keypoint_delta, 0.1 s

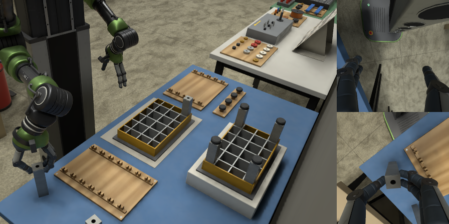R -316 710 635, 0 100 0, 89 0 45, 24, tips 0 -20 145, 12 20 146, -12 20 147. L -183 744 1244, -7 99 7, -69 -10 72, 126, tips 0 75 145, 12 -74 147, -12 -74 147. Base. Camera 822, 6 60 80, 100 -9 0

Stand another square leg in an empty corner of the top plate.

R500490501513500506487500492t500528487i500480492m500477491 L500500500
